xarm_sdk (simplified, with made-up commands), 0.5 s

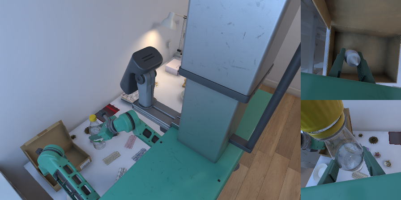R 521 20 194, 73 33 -60, 41 -91 0, 57. L 606 228 54, 45 -4 -89, -10 -99 0, 31. Base. Camera -100 346 993, 47 -58 -67, -77 -64 1
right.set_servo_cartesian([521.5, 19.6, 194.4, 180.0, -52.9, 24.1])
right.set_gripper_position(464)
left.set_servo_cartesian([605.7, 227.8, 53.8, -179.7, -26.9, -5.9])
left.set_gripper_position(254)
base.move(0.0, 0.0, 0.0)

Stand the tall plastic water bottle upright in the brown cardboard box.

right.set_servo_cartesian([535.8, 53.3, 192.0, 180.0, -52.9, 26.6])
right.set_gripper_position(434)
left.set_servo_cartesian([605.9, 227.5, 54.3, -179.8, -27.0, -5.9])
left.set_gripper_position(215)
